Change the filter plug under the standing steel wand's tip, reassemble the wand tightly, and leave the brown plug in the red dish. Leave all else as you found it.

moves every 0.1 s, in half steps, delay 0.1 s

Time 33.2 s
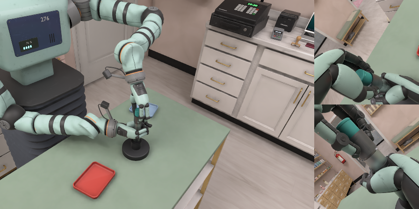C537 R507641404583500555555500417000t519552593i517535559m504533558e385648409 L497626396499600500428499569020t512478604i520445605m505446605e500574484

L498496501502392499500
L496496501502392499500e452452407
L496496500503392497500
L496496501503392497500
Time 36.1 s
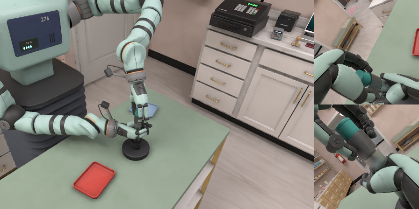C537 R507641404583500555555500417000t519552593i517535559m504533558e385648409 L496626396500600502471498596034t513484604i520438605m505437605e500560488

L500498500498602501500e515580522
L500498500499606503500
L498498501500608504500
L496498500500608504500
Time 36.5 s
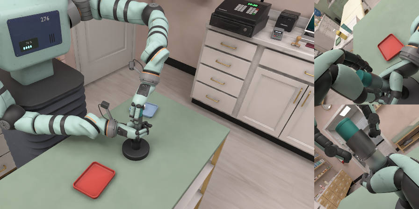C537 R507641404583500555555500417000t519552593i517535559m504533558e385648409 L497626396501600501548499588034t513484604i520438605m505437605e501576487

L493498499501610502500
L493496499501606502500e447534390
L493498499501572502500
hold
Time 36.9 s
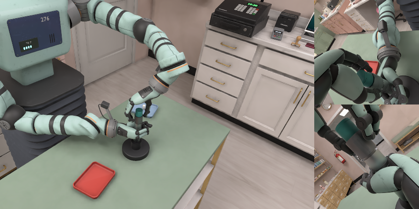C537 R507641404583500555555500417000t519552593i517535559m504533558e385648409 L496626396500600499594501535034t513484604i520438605m505437605e493583469

L495498504502506499500
L497498503
hold
hold
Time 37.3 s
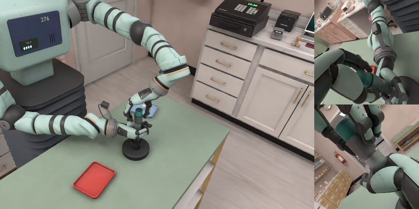C537 R507641404583500555555500417000t519552593i517535559m504533558e385648409 L496626396500600500595500532034t513484604i520438605m505437605e492583468

hold
L496496501
Lt500496500i500504500m500504500
L499496503500498500500t500495500m500505500e497510499
L498498501500496500500i500504500m500505500e497512499
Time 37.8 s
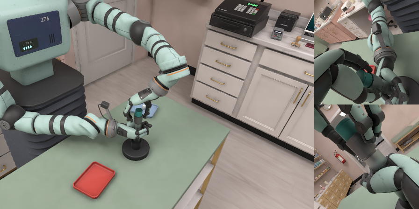C537 R507641404583500555555500417000t519552593i517535559m504533558e385648409 L496626396500600500594500533030t513482604i520440605m505439605e492584468

Lt500496500i500504500m500505500e497510497
Lt500501500i500504500m500505500
Li500504500m500502500
L498496501500498500500i500505500m500499500
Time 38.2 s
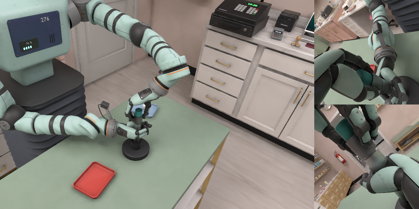C537 R507641404583500555555500417000t519552593i517535559m504533558e385648409 L496626396500600500594500534024t513481605i520444605m505444606e492585468

Lt500497500i500501500m500501500
L496498501500488500500t500489498i500503499m500505498
L496498501500458500500t501487497i499504498m500507498
L499498503500428500500t501490498m500505498
